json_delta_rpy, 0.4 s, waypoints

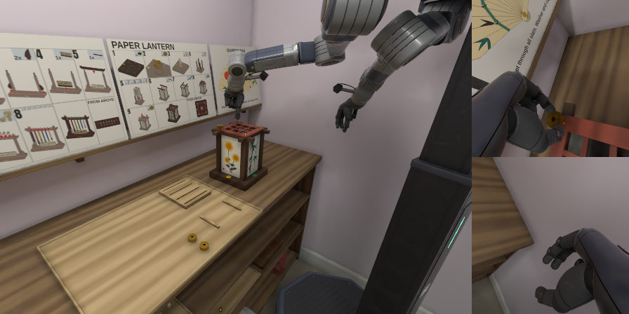R 303 -199 218, 0 0 -100, 83 -56 0, 34, tips 15 23 125, 24 71 126, 6 71 125, -10 40 67, -21 39 60. L 567 159 249, 0 0 -100, -89 46 0, 10, tips 16 -29 124, 15 -63 125, 7 -45 63, -10 -43 56, -22 -42 51. Base. Camera -256 693 498, 76 -49 -41, -53 -85 3

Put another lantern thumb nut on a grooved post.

{"right": {"position": {"x": 0.0, "y": 0.4, "z": 0.2}, "rotation": {"roll": 0.1, "pitch": 0.2, "yaw": -0.3}, "thumb": {"thumb_x": 0.1, "thumb_y": 0.3, "thumb_z": 0.0}, "index": {"index_x": 0.0, "index_y": -0.4, "index_z": 0.0}, "middle": {"middle_x": 0.0, "middle_y": -0.4, "middle_z": 0.0}, "ring": {"ring_x": -0.2, "ring_y": -0.1, "ring_z": -0.5}, "little": {"little_x": 0.1, "little_y": -0.3, "little_z": -1.1}}, "left": {"position": {"x": 0.0, "y": 0.0, "z": -2.0}, "rotation": {"roll": -0.1, "pitch": -0.2, "yaw": 0.1}, "grip": 0.00, "thumb": {"thumb_x": 0.5, "thumb_y": -11.5, "thumb_z": -2.9}, "index": {"index_x": 1.5, "index_y": 11.2, "index_z": -3.2}, "middle": {"middle_x": 0.0, "middle_y": 0.0, "middle_z": -0.1}, "ring": {"ring_x": 0.2, "ring_y": 0.5, "ring_z": 0.1}, "little": {"little_x": 0.4, "little_y": 0.0, "little_z": 0.0}}, "base": {"forward": 0.0, "left": -0.1, "turn_left": 0.0}}
